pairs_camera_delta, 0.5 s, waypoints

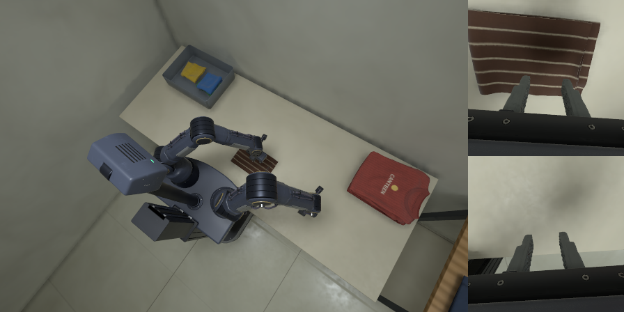R 339 256 1079, 13 31 94, 81 52 -28, 36. L 134 14 1274, 14 31 94, 78 55 -30, 44. Base. Camera 1341, -13 -30 -94

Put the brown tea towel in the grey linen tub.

R: position x=+0 y=+0 z=+0 | L: position x=-91 y=-61 z=+54 rotation rx=-4.2 ry=+5.4 rz=-1.5
